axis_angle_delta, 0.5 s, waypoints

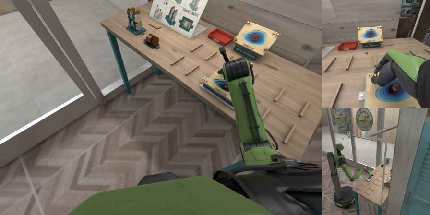R 571 -372 70, 56 14 -82, 24 -97 0, 3, tips 16 33 124, 16 59 124, 7 44 65, -10 42 58. Base. Head -8 58. Camera 118 -10 540, 53 -7 -85, -14 -99 0

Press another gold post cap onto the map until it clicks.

position: 2.4 -0.2 -0.3; rotation: 0.07 0.02 1.00 1.5; gripper: 0.0; thumb: 0.0 0.4 -0.1; index: 0.0 -0.2 -0.1; middle: 0.0 0.0 0.0; ring: 0.0 0.0 0.0
base: 0.0 0.0 0.0
